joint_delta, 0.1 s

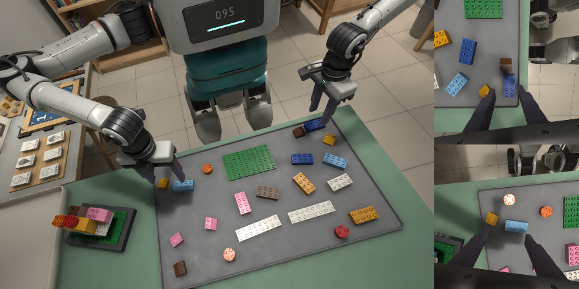R joints 103 60 -107 115 -86 82 -113, 408 -272 881, 0 0 -100, 22 97 0, 80. L joints 113 60 -120 135 91 -75 -9, 320 233 867, 0 0 -100, -99 -15 0, 48. Torso joints 321. Base. Camera 718 -96 1470, -54 -1 -84, 21 97 -15

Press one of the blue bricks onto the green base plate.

R500499500502499499502500 L463507470505440530450500 B500500500
